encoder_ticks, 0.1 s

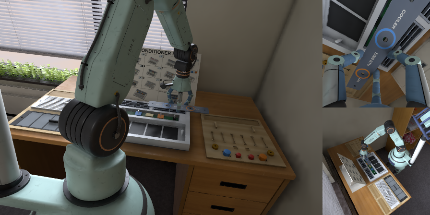R joints 25 19 111 6 40 -31, 390 -195 100, 1 -1 -100, 100 2 1, 60, tips 0 -41 147, 31 19 147, -32 19 146. Torso joints 193. Base. Camera -364 -177 562, 84 7 -54, 13 -99 7
2337,2264,3308,2120,2503,1697,60,0,-41,147,31,19,147,-32,19,146,193,0,0,2048

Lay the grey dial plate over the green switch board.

2259,2231,3358,2103,2485,1789,45,0,-34,145,29,13,146,-32,14,146,193,0,0,2048
